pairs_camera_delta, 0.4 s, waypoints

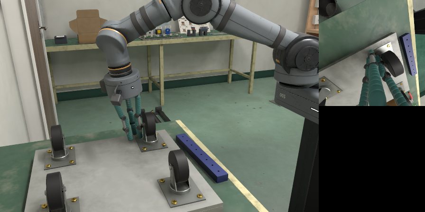R -77 85 861, 15 89 44, 80 -37 48, 19. Base. Camera 1215, -2 -93 -36

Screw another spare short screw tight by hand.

position x=+1 y=+3 z=+2 rotation rx=+0.0 ry=-0.3 rz=-0.1 | base forward=+0 left=+0 turn_left=+0.0
